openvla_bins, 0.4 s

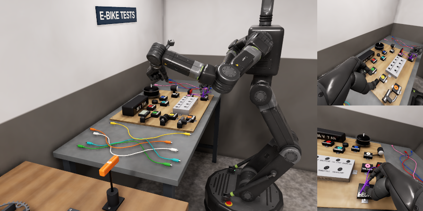R 323 -103 1748, -26 96 3, -79 -23 57, 9, tips 14 31 123, 16 63 125, 6 45 62, -10 43 56, -22 42 50. L 27 -133 1227, 46 64 62, 62 26 -74, 10, tips 15 -29 125, 15 -64 126, 6 -44 74, -10 -40 66, -21 -39 60. Base. Camera 1421, -2 -94 -35

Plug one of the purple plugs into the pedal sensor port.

127 125 126 141 134 112 21 129 128 129 127 127 128 128 127 135 128 126 133 128 126 131 127 129 128 128 128 128 27 128 128 128 128 128 128 128 128 128 128 128 128 128 128 128 128 128 128
